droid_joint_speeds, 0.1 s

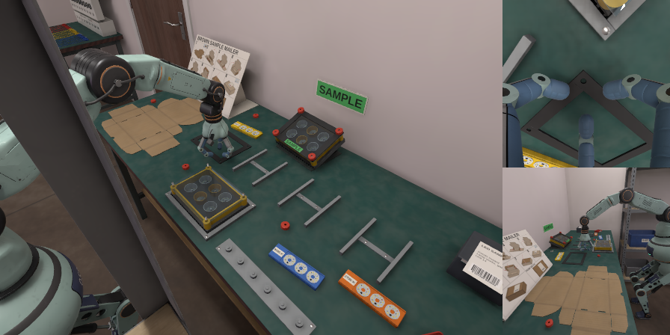R joints -11 53 61 -3 56 -92, 610 121 36, 0 -1 -100, -25 97 0, 41, tips 0 -28 133, 25 14 133, -25 14 133. Torso joints 227. Base. Camera 161 -619 694, 48 59 -65, 75 -66 -4

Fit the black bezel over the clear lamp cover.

[0.00, 0.02, -0.03, 0.00, 0.01, 0.00, 0.71, 0.000, 0.000, 0.000, 0.000, 0.000, 0.000, 0.000, 0.000, 0.000, 0.000, 0.000, 0.000, 0.00]
